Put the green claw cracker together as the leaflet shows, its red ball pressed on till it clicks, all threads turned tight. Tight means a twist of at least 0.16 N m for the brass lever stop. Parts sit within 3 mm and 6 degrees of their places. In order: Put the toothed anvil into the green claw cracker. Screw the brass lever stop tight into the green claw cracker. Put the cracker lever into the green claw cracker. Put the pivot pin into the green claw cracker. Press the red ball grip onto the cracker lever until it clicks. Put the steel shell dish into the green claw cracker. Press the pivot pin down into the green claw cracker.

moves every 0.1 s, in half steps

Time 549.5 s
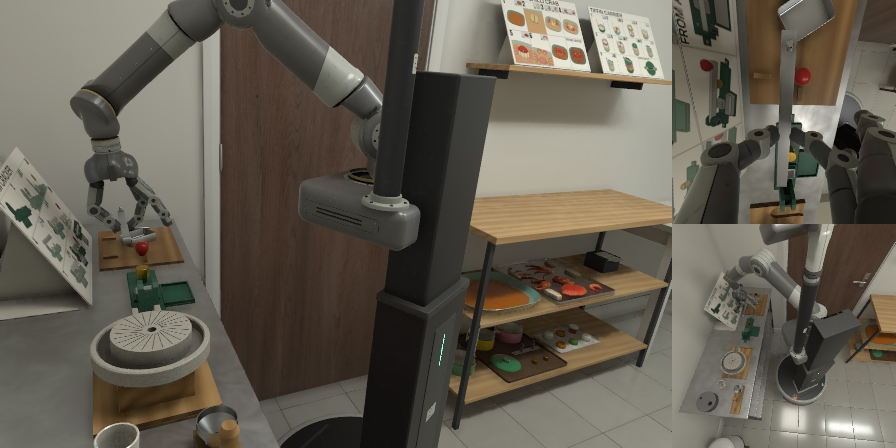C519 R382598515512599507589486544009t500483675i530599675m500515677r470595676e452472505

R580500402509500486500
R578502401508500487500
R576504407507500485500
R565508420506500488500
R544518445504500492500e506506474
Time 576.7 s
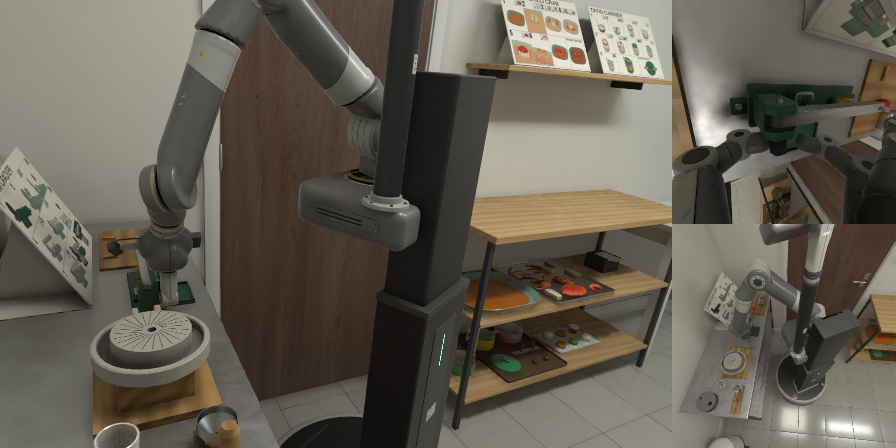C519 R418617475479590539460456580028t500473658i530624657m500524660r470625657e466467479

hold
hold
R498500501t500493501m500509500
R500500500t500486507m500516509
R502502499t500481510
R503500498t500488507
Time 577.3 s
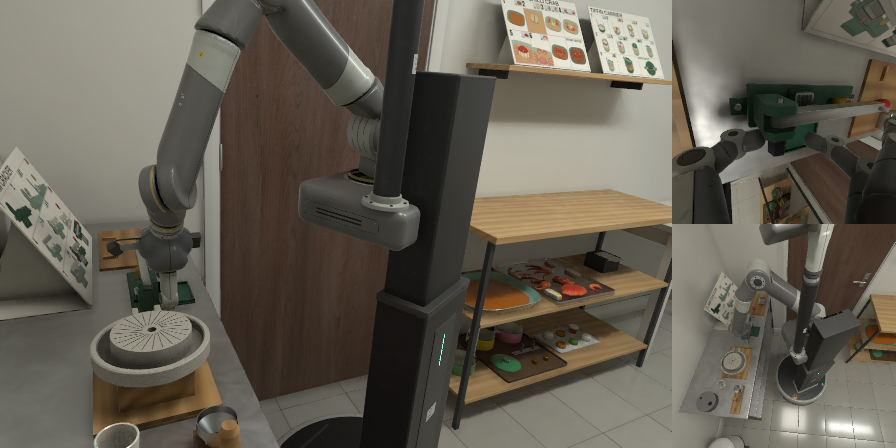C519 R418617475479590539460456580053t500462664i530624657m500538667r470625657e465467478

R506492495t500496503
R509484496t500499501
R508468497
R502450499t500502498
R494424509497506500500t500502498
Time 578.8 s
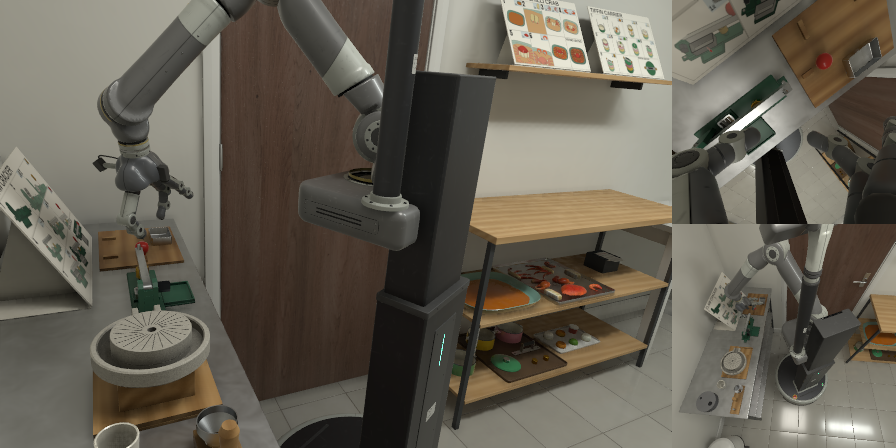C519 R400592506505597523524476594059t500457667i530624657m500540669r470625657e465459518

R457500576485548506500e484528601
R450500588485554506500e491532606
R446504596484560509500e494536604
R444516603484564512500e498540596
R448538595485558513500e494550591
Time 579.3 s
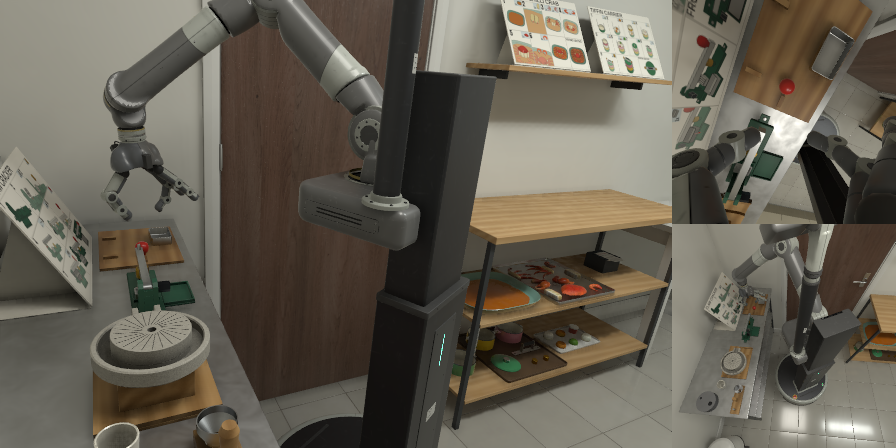C519 R387594530505600505571492570059t500457667i530624657m500540669r470625657e462468545

R464570566491540511500e487566584
R482586536496522508500e482570567
R493572510e484558546
R499544498500502503500e491538529
R502520496e497520517
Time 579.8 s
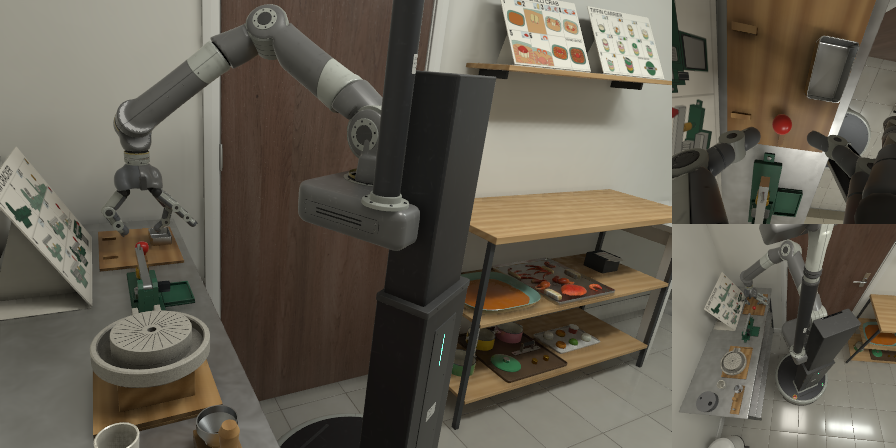C519 R381610540501600500584500554059t500457667i530624657m500540669r470625657e459484562

R502508499e500510510
Re501502504
hold
hold
hold
hold
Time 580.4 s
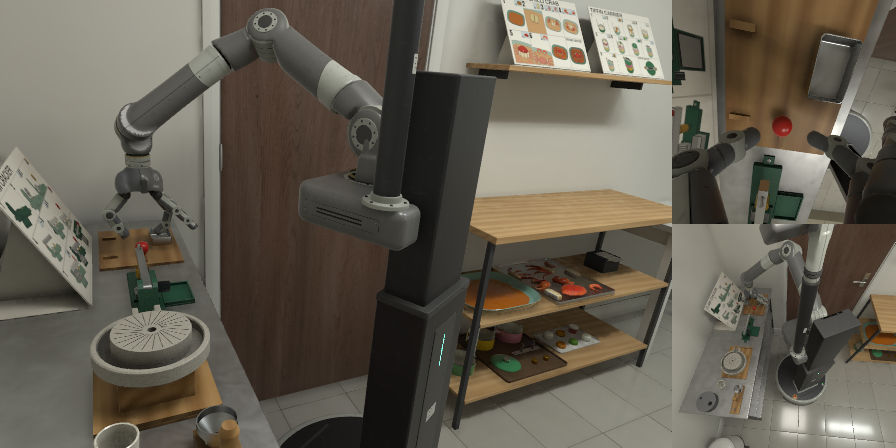C519 R381612540500600500584500554059t500457667i530624657m500540669r470625657e459486563

R500512497t500503496m500495493
R502526496t500505493
R502540496m500496492
R502546496t500502495m500496496
R502540499t500501497m500496498
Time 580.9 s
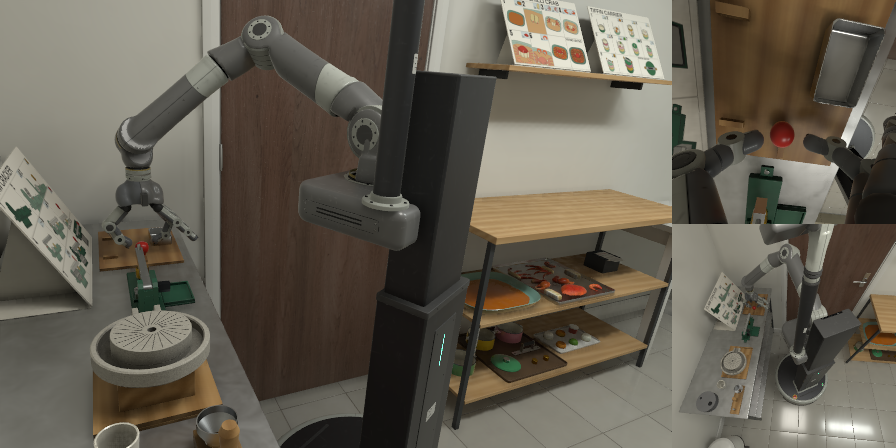C519 R382621539500600500584500554047t500463659i530624657m500533660r470625657e456490563

R502530499t500501498m500496499
Rt500502500m500495500
R500504500t500503501m500495500
Rt500503501m500495500
Rt500503500m500495500
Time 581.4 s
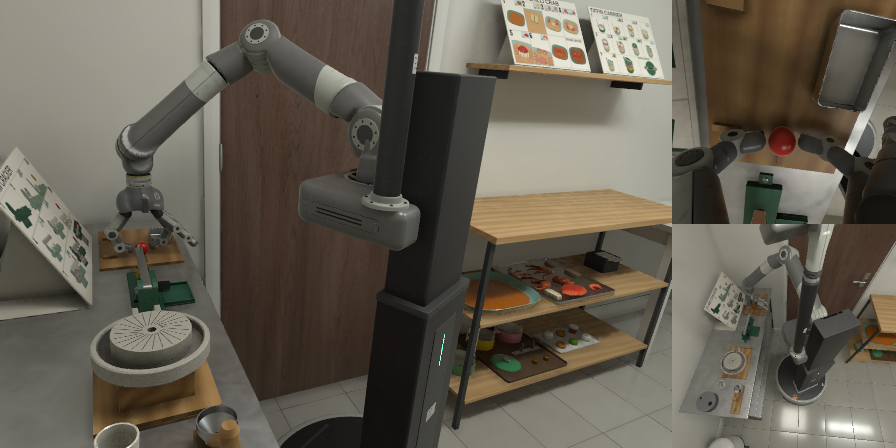C519 R382624539500600500584500554038t500466658i530624657m500527660r470625657e454492563

Rt500506500m500495500
Rt500506500m500495500
Rt500505500m500495500
Rt500501499m500496498r500499501
Rt500505497i500495505m500489495r500494505
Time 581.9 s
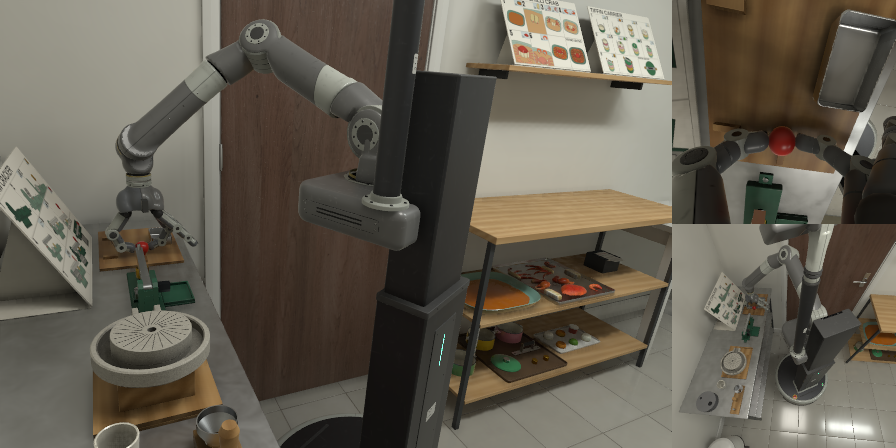C519 R382624539500600500584500554030t500470658i530624657m500523660r470624657e454492563

Rt500510495i500493506m500483491r500493506
R502496499t500511495i500493506m500482491r500492506
R502480499t500513495i500490508m500481491r500492506
R502460499i500494505r500492506
R504434492i500495503r500492505
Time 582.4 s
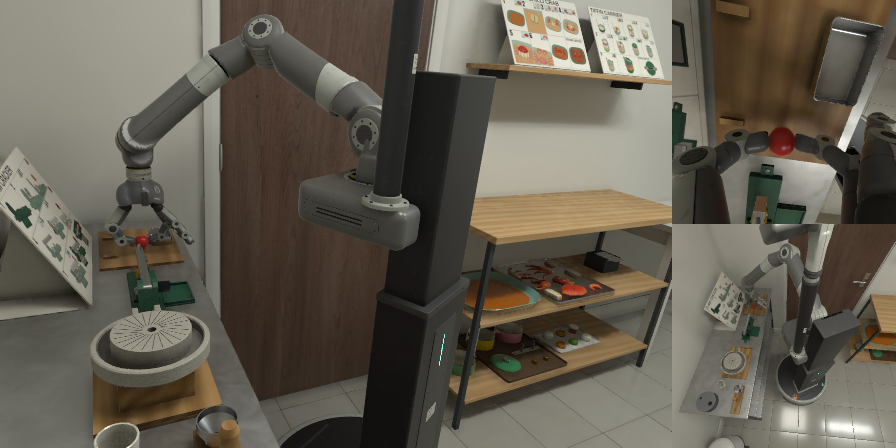C519 R382620539500600500584500554027t500471658i530612668m500521659r470613666e456489563

R506416478502502499500i500497502r500492505
R518422447502506499500i500497502r500492505
R529444417499510498500i500495503r500492505e515454469
R534468404499512498500i500496502r500492505e506474474
R532488412502510499500r500492504e498482470
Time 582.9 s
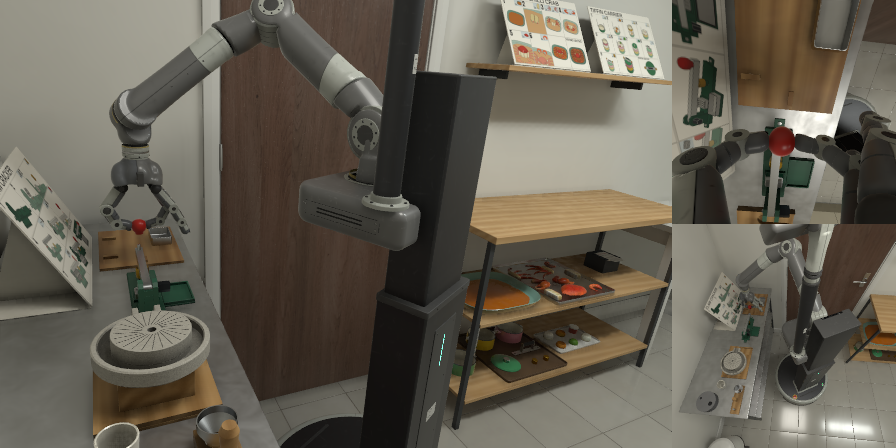C519 R389603520500600500588500547027t500471658i530604672m500522660r470600674e461476556

R525496432500508500500i500497502e493486470
R516496454i500495502e496490478
R509498479499502498500i500496502r500498501
R502500493
Ri500496502
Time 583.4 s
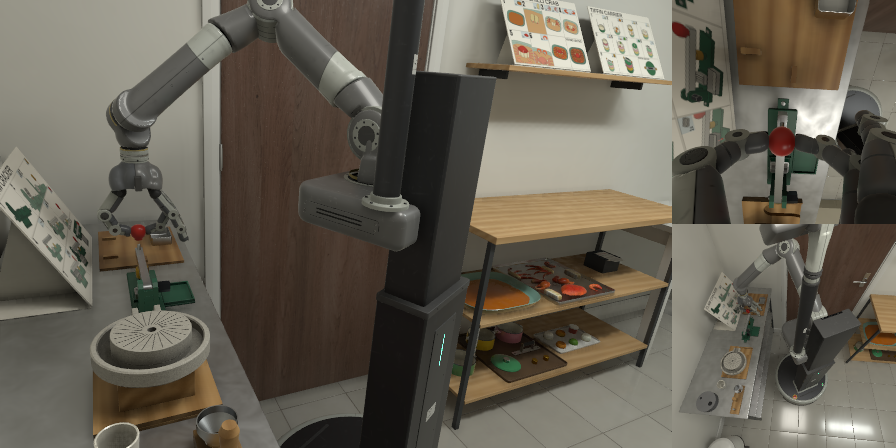C519 R391602512500600501590500544027t500471658i530600674m500522660r470595676e460474551

hold
hold
hold
hold
R501506502
R501514502
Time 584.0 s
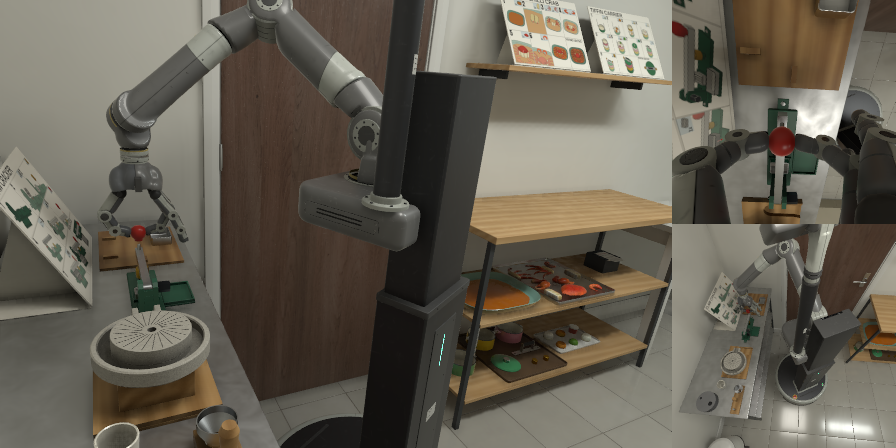C519 R392603512500600500590500544027t500471658i530596676m500522660r470595676e460474551

R501520502
R501522502
R500520500
R500518500
R500518500
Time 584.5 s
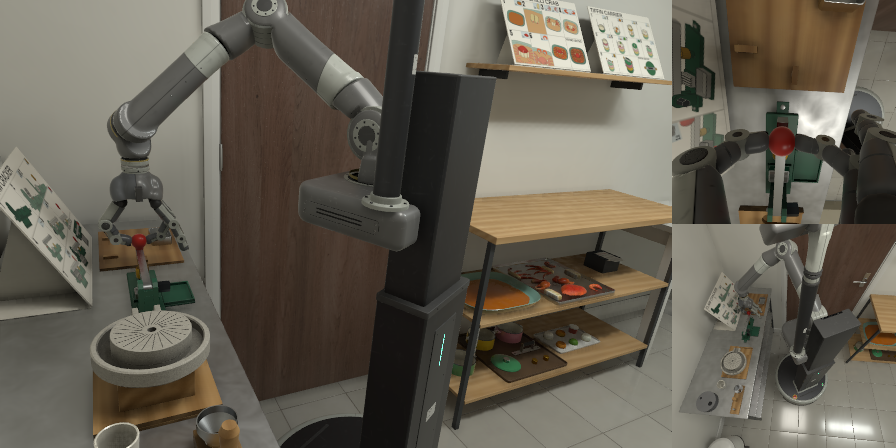C519 R391608512500600500590500544027t500471658i530596676m500522660r470595676e458477551

R500520500
R502522499
R502526499
R503524500
R503520500
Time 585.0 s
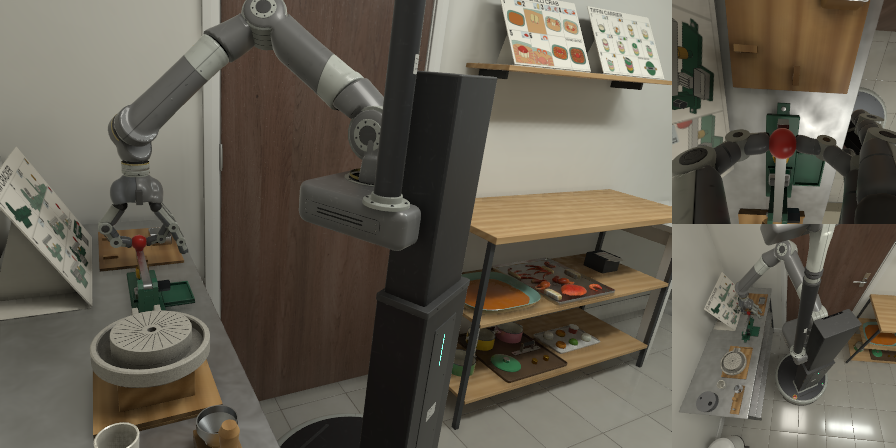C519 R391610512499600500590500544026t500472655i530596676m500522657r470595676e457478551

R503508500
R503496500
R503494500
hold
R500498500
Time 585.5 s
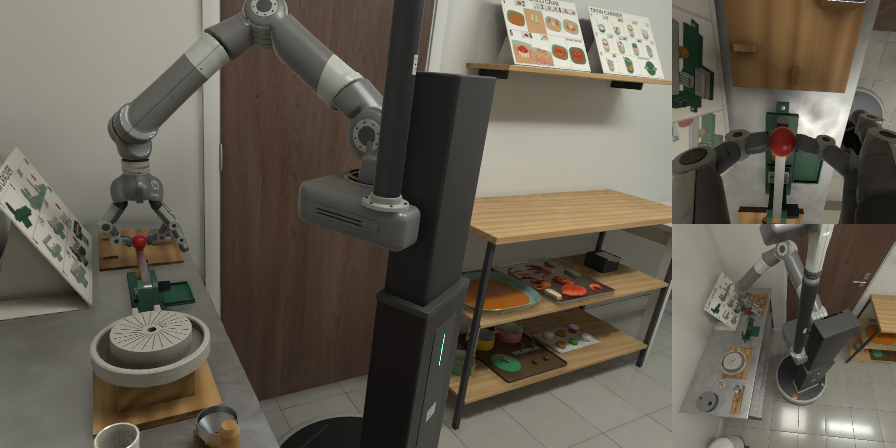C519 R392609512500600500590500544027t500471657i530596676m500522660r470595676e457478551

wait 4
R500498500t500506498m500489496
Rt500500499m500499500
R500496500t500499500m500501500
R500496500t500497500m500502500
R500494500t500496500m500503499
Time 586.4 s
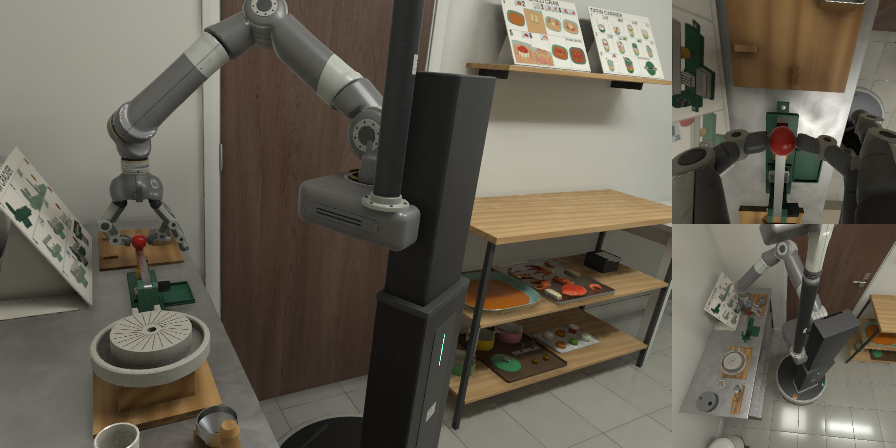C519 R391608512500600500590500544031t500469658i530596676m500524661r470595676e457477551

R501490502t500492500i500508496m500509499r500508496
R500476503500498500500t500491507i500517490m500517510r500517491
R499464508500492500500t500482517i500517490m500522518r500520488
R497462530500476500500t500476517i500515490m500520514r500519487
R493470552499460498500t500473511i500513490m500521507
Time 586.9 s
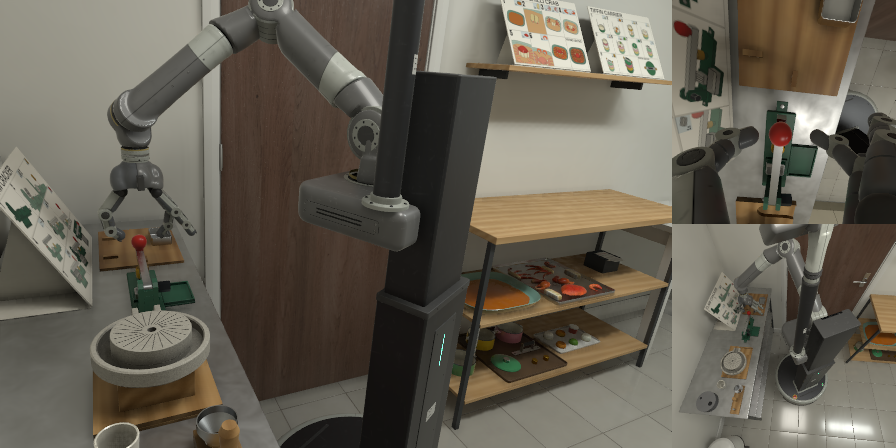C519 R391601515500600501585500552074t500451672i530614666m500548676r470615665e461475554

R490480561499452498500t500483504i500509492m500518502r500509493
R490492561500450500500i500506494m500513501
R490498561498450501500r500503497
R490500561498450501500t500499499i500502498
R492500563500450500500r500503498
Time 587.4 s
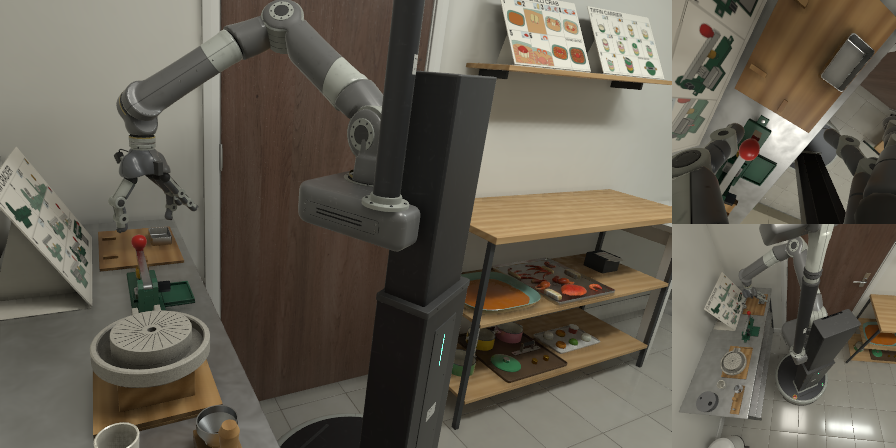C519 R389599532500600500552500586109t500434676i530624657m500566678r470622659e467480568

R492500560500450500500r500504496
R491500559500450500500r500502498
R490500561500450500500r500501499
R492502563500450500500
R490502561500450500500
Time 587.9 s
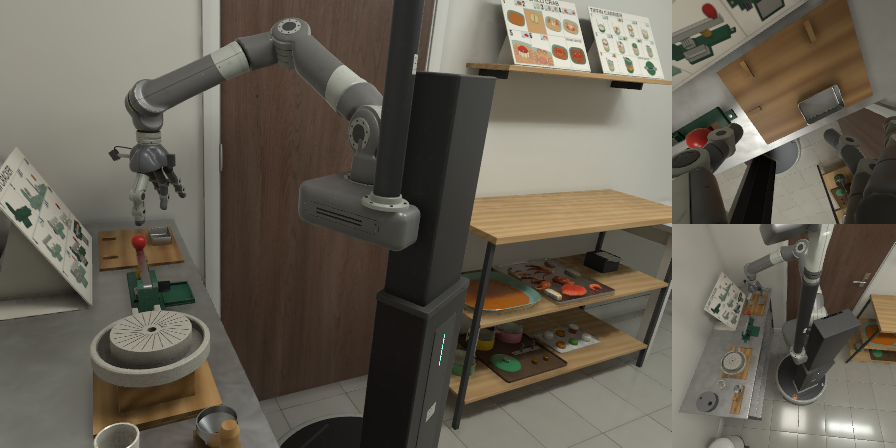C519 R386599549500600500505500600110t500432676i530624657m500566678r470625657e471489579

R489504560501450502500
R490508561501452502500
R492520558500454500500
R495534554500458500500
R494540532500474500500e501548522
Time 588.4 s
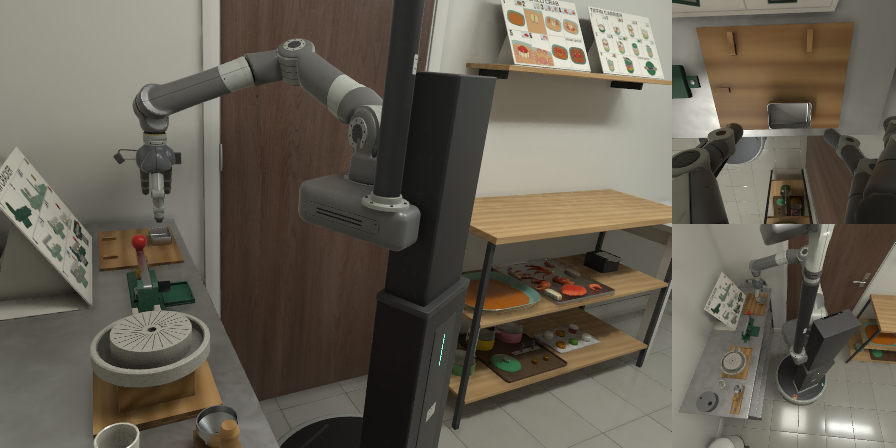C519 R384603565500600499460501592110t500432676i530624657m500566678r470625657e474501588

R497538512501490502500
R500524500
R502508499
hold
hold
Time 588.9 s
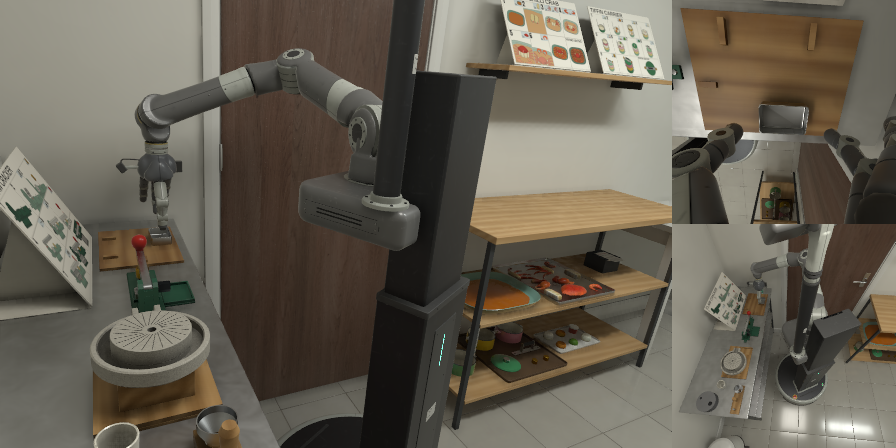C519 R384608567500600500456500590110t500432676i530624657m500566678r470625657e474506590

hold
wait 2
R500514500t500505500m500495500
R499528498
R499540498m500495500
R500544500500502500500t500503500m500495500
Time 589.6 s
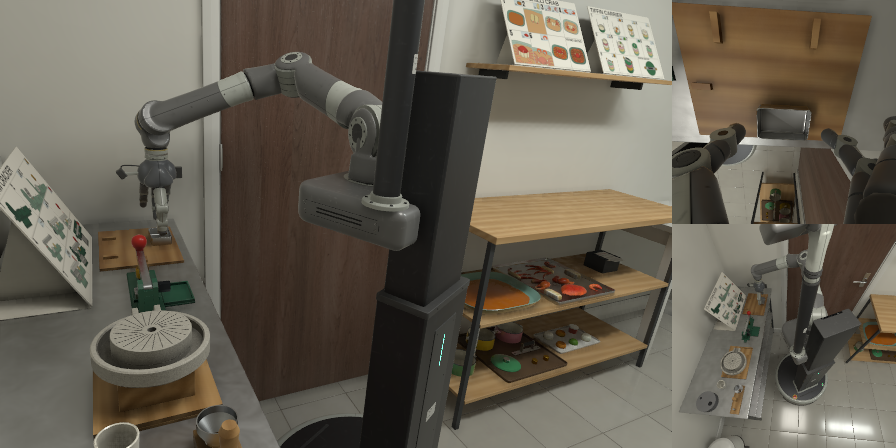C519 R383614566500600500456500590102t500436676i530624657m500561678r470625657e473509590

R503540500m500495500
R500530500t500502500m500495500
R500516500t500503500m500495500
Rt500504500m500495500
Rt500504500m500495500
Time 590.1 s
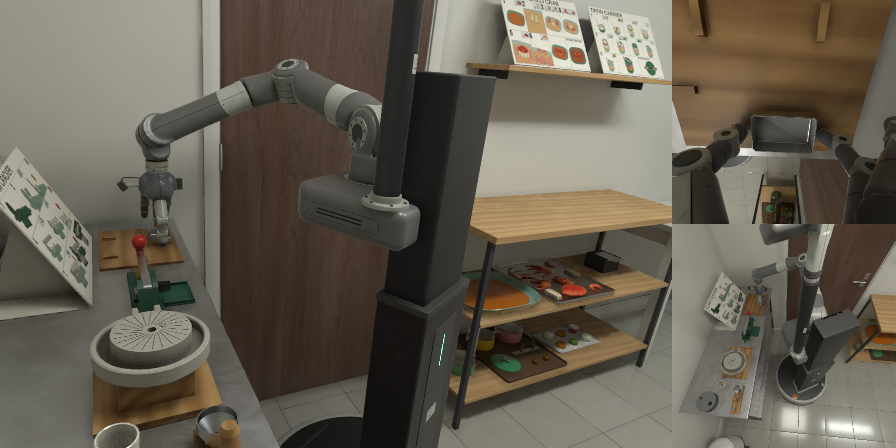C519 R384621566500600500457500590092t500439676i530624657m500554678r470625657e471512590

R500498500t500504500m500495500
Rt500504500m500495500
Rt500504500m500495500
Rt500504500m500495498
Rt500501500m500499500
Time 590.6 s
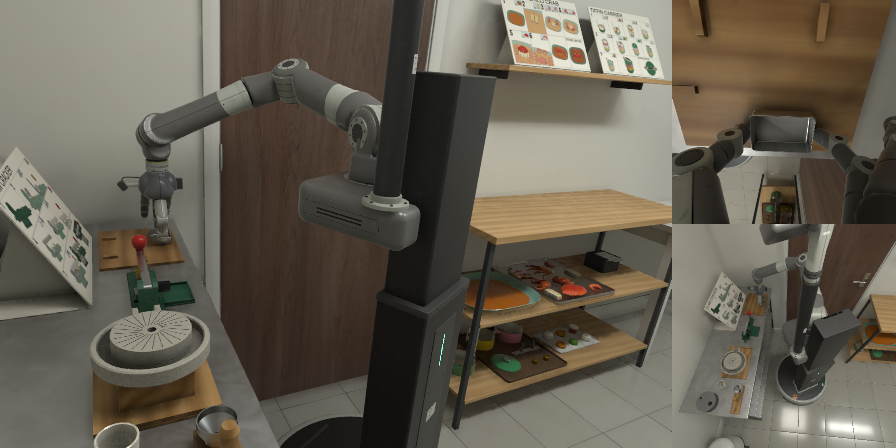C519 R384621566500600500457500590083t500443676i530624657m500549678r470625657e471512590

Rt500504500i500498502m500494500r500498502
Rt500508500i500496504m500488500r500493506
R500496500t500511500i500492506m500484499r500493506
R502480499i500492506r500492506
R507462492t500512499i500492506m500484498r500492506
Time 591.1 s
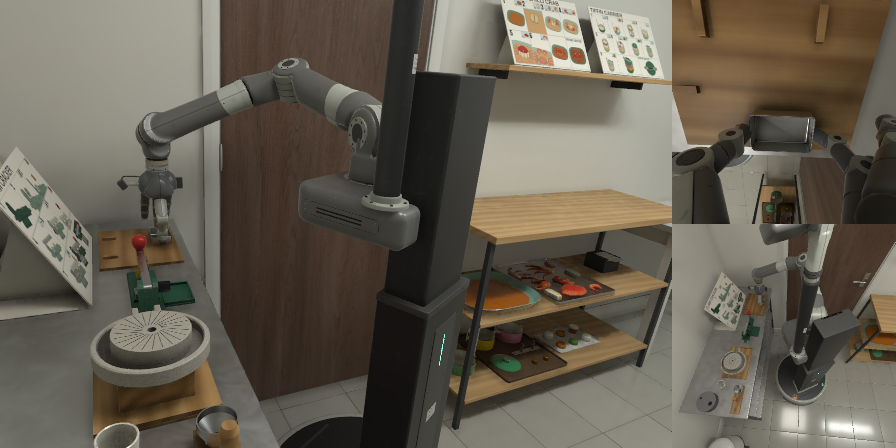C519 R384619566500600500457500590080t500444676i530617663m500547678r470618663e472511590

R532456469i500492505r500492506
R560462444501500502500i500492505r500492505e535448507
R580476427i500492505r500492505e538452507
R588490421500498503500i500493504r500492505
R589500418i500493504r500492505
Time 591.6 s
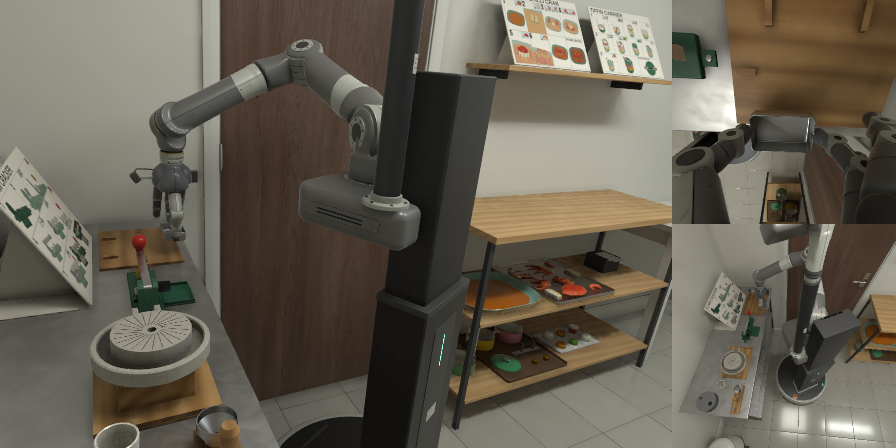C519 R400611551497600501457498590079t500445676i530606670m500548678r470606671e480498591

R589500415500500500500i500493504r500492504
R588500413500500500500e509462486
R580500409498500501500i500495503e501472484
R561500401500500503500i500495503r500496501e479474471
R539500390500500503500
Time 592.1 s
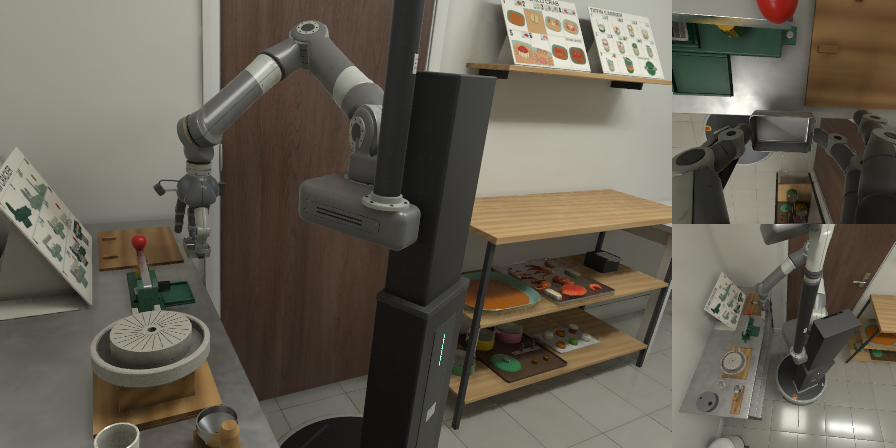C519 R421611526494600502457496590079t500445676i530597675m500548678r470597675e481487585

R512500380500498503500
R493500381500498503500e423498432
R485506387498500504500e424510434
R482512401498500504500e433514435
R487520435e451518454
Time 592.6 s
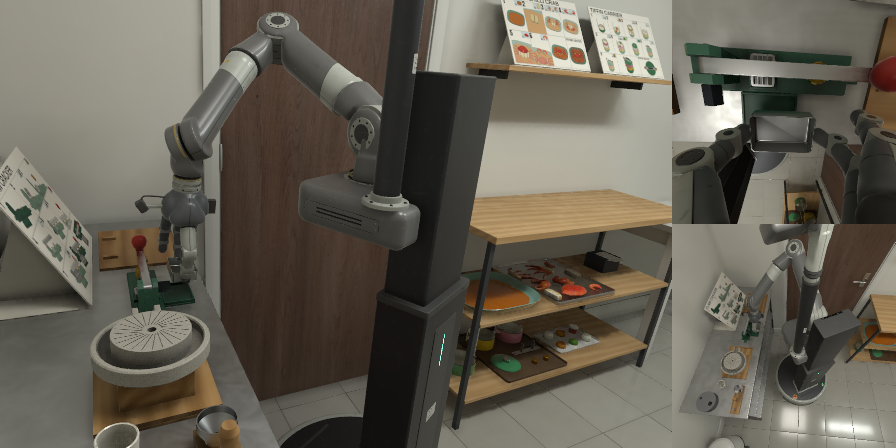C519 R420613495491600502457495590079t500445676i530595676m500548678r470594676e461487567

R495526469e472520478
R499518491e486516495
R500506500
R500500500
hold
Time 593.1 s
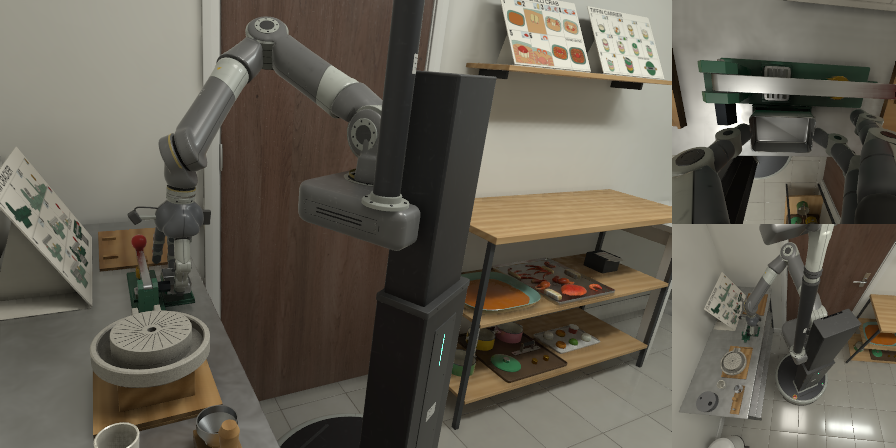C519 R419617491491600501457495590079t500445676i530595676m500548678r470594676e457490564

hold
hold
hold
R501508502502502503500
R502516503504502505500
R501514502
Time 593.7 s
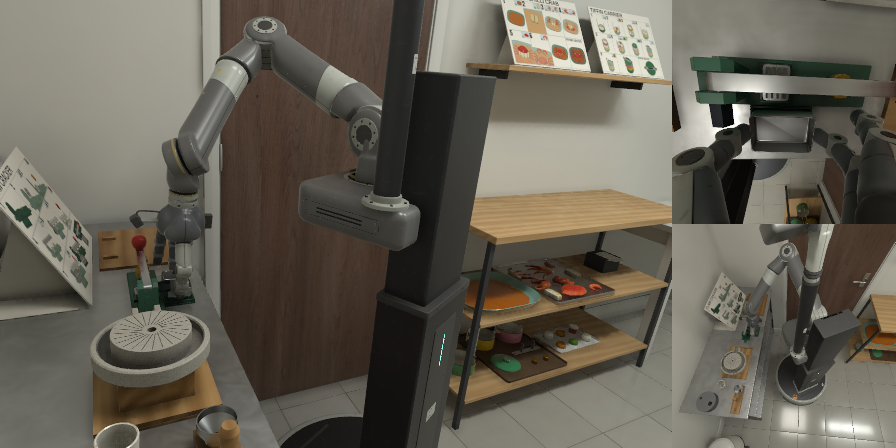C519 R419619491489599503457493590079t500445676i530595676m500548678r470594676e456490563

R500508500501500502500
R504504499
R510502497
R506504498499500496500
R500508500499500488500
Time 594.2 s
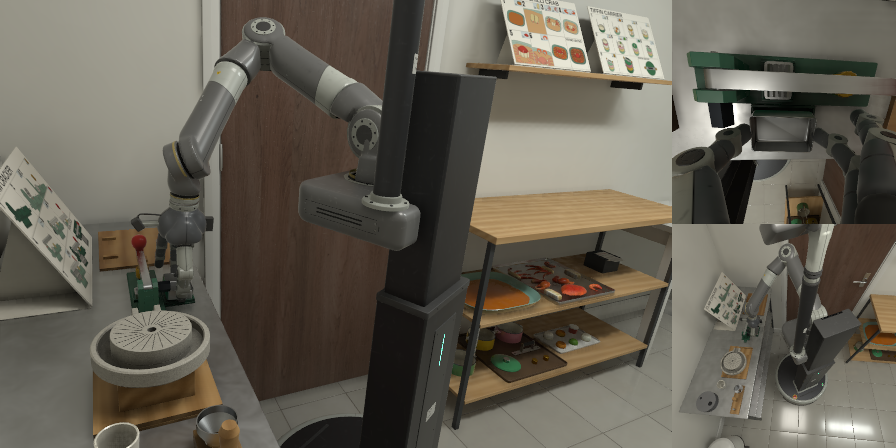C519 R420620491491600503457494590079t500446675i530595676m500548678r470594676e455491562

R496510501498500487500
R496510501499500488500
hold
R498502501
hold
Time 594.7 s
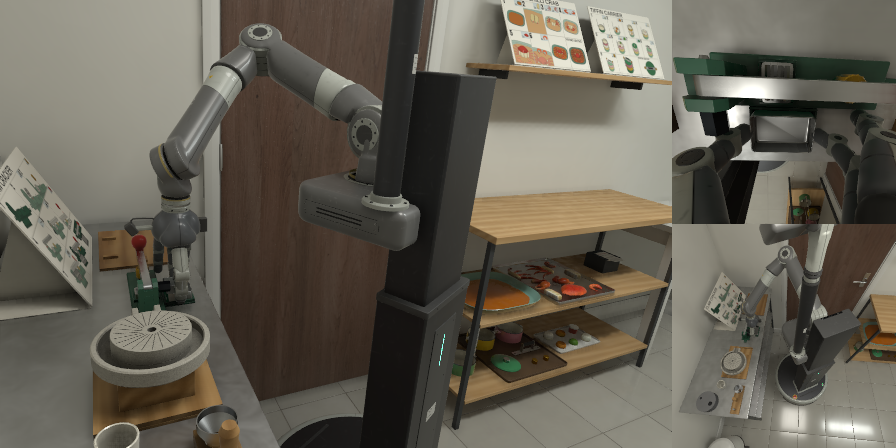C519 R419622491497600502457497590079t500445675i530595676m500548678r470594676e453494563

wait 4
Rt500505500m500491499
R500498500t500501500m500499500
R500496500t500499500m500502500
R500490500t500498500m500502500
R500474500499500498500m500501500
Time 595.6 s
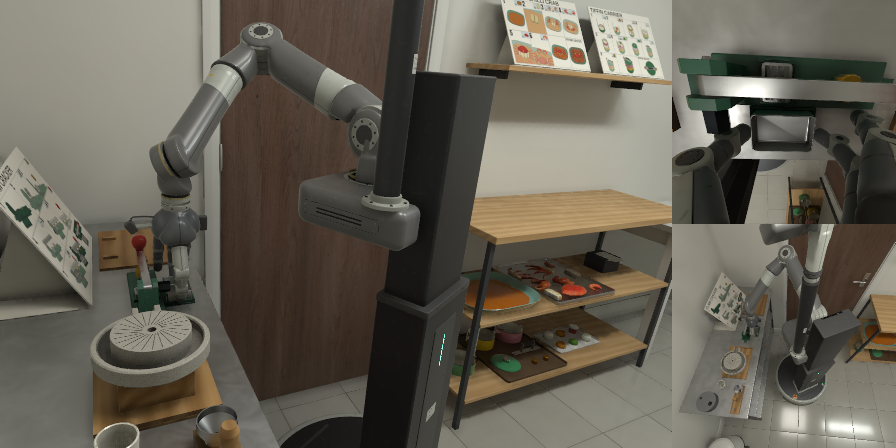C519 R419620491497600502457497590084t500444676i530595676m500551678r470594676e454493563

R500454500498502497500t500498500i500502499m500501500r500502499
R500432497498516497500t500495501i500510495m500505500r500510495e528458504
R504422495498534497500t500493500i500517491m500510500r500516492e534446495
R503444490498550497500t500494500i500517490r500521488e525446480
R503474488499556498500t500497500i500516489r500515490e510458470
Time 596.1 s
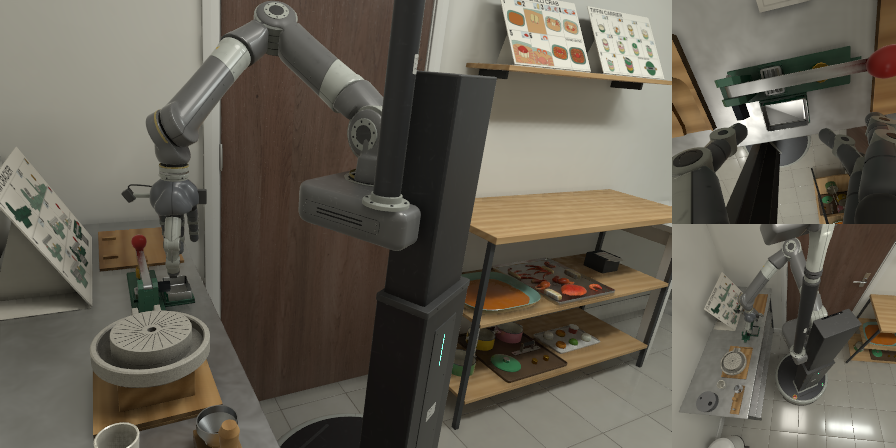C519 R420605490499600500479500598097t500438676i530610668m500559678r470610668e461481562

R502494489502546499500t500501500i500512490r500513490e500476473
R501504494502530499500i500510492r500509493e497490482
R500512497499514498500t500501500i500506495
R500518500r500503497
R501516502500500500500i500501499r500501499
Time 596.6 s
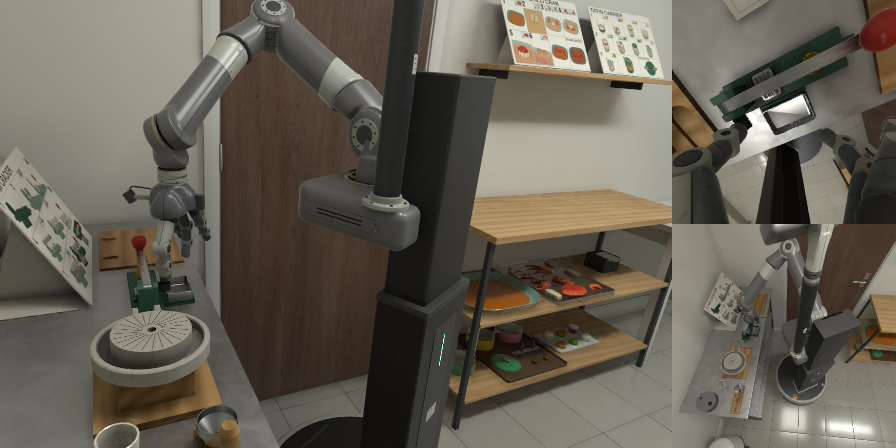C519 R420607488501600500505500600099t500437676i530624658m500561678r470624658e460479557

R500512500
hold
R500504503
R498504504
R498504504t500501500
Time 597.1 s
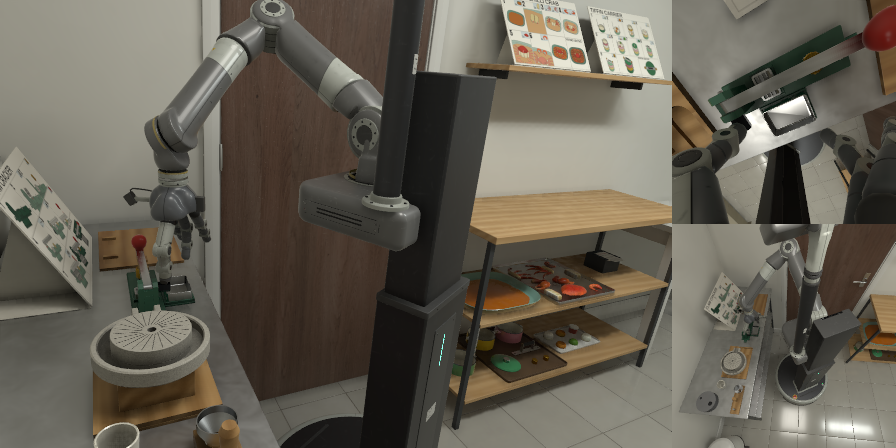C519 R420608488500600499504501600100t500437676i530625657m500561678r470625657e459480558

R498504504
hold
Rt500502500
hold
hold
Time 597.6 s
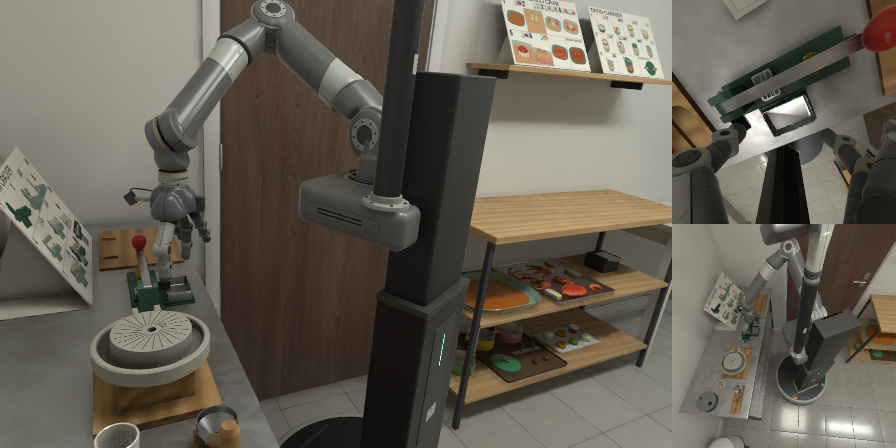C519 R420608489500600499504501600101t500436676i530625657m500561678r470625657e460480558

R500502503
R498502504t500502500
hold
R500500503
R500498503t500503500
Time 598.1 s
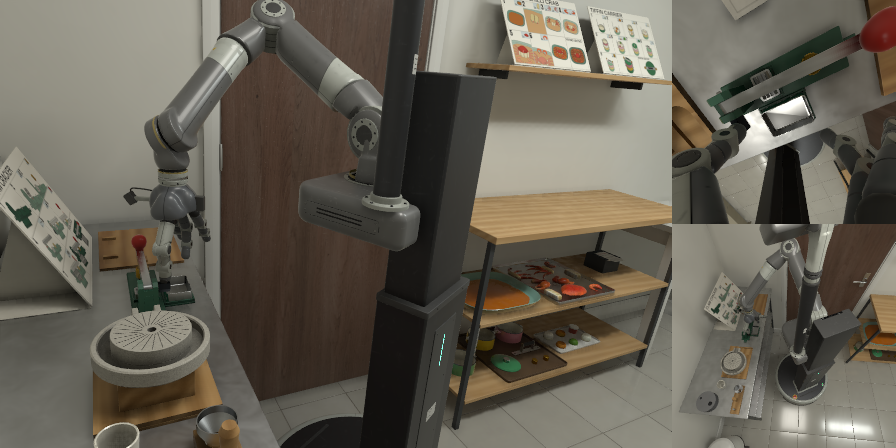C519 R420608489500600499504501600100t500437676i530625657m500561678r470625657e460480558

R498498501
R500494500
R500492500
R500494500t500499500
hold
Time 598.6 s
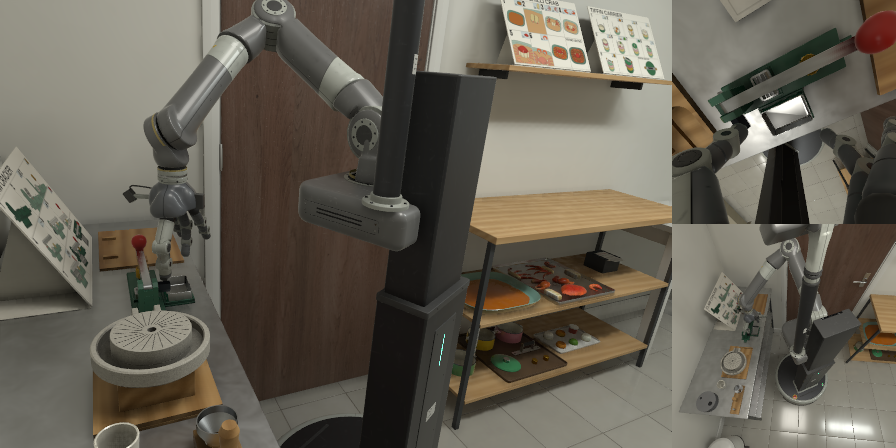C519 R420606489500600500504500600099t500438676i530625657m500561678r470625657e460479558

hold
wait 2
R502504499
R502508499
R502508499
R500506500
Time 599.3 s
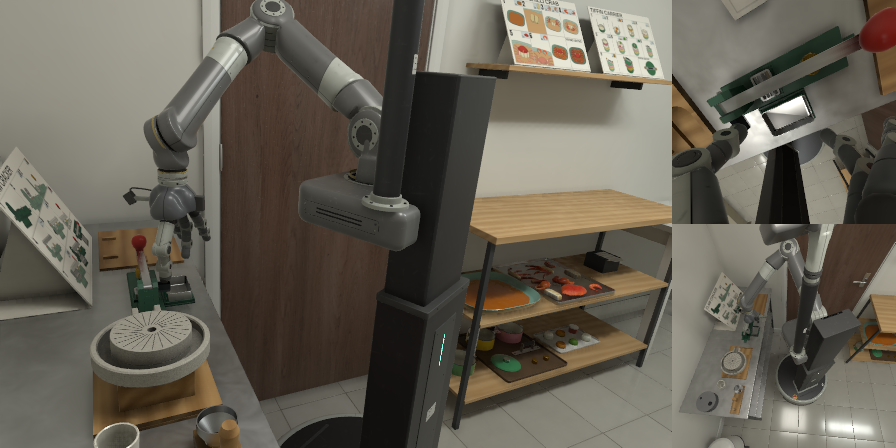C519 R420607489500600500504500600099t500438676i530625657m500561678r470625657e460479558

R500506503t500499500
R498506504
R498504504
R498504504
Rt500500501
hold
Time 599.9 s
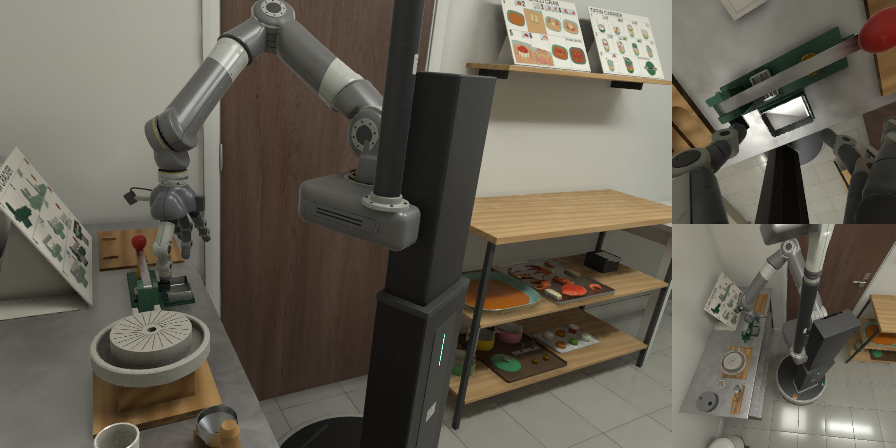C519 R420608489500600499504501600100t500437675i530625657m500561678r470625657e460480559

hold
hold
hold
R498504504
R496506505t500501500
hold
